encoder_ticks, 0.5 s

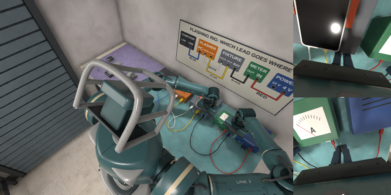R joints 101 46 -114 94 -83 74 -134, 490 -246 62, 0 1 -100, -1 -100 -1, 9. L joints 85 -6 -97 55 -89 82 -120, 512 -76 39, -2 -2 -100, 0 -100 2, 9. Torso joints 382. Base. Camera -62 -235 904, 39 48 -79, 73 -69 -6
3195,2574,756,3118,1105,2887,523,9,3019,1981,945,2670,1041,2979,687,9,382,0,0,2048

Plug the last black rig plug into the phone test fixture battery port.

3193,2571,756,3112,1107,2887,519,0,3017,1973,944,2645,1038,2977,673,0,382,0,0,2048
